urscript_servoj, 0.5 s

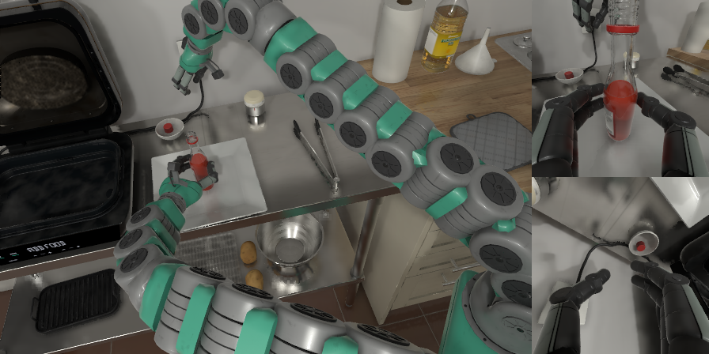R joints 12 24 0 -2 2 30 -94, 920 -393 169, 47 -6 -88, 14 99 0, 28, tips 0 -23 145, 12 22 147, -12 23 147. L joints -47 19 29 13 58 20 -27, 780 -207 93, 27 -93 -24, -96 -27 -2, 39, tips 0 28 145, 12 -28 147, -12 -28 146. Camera 303 232 746, 36 -55 -76, -88 -48 -7
servoj([0.2057, 0.4126, 0.0079, -0.0357, 0.0360, 0.5179, -1.6459]) # right
rq_move(198) # right
set_thumb([0.000, -0.023, 0.145]) # right
set_index([0.012, 0.022, 0.147]) # right
set_middle([-0.012, 0.023, 0.147]) # right
servoj([-0.8237, 0.3281, 0.5128, 0.2292, 1.0037, 0.3492, -0.4750]) # left
rq_move(177) # left
set_thumb([0.000, 0.028, 0.145]) # left
set_index([0.012, -0.028, 0.147]) # left
set_middle([-0.012, -0.028, 0.146]) # left

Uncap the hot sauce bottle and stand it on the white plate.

servoj([-0.8234, 0.3291, 0.5133, 0.2293, 1.0027, 0.3492, -0.4749]) # left
rq_move(155) # left
set_thumb([0.000, 0.036, 0.145]) # left
set_index([0.012, -0.035, 0.147]) # left
set_middle([-0.012, -0.035, 0.146]) # left
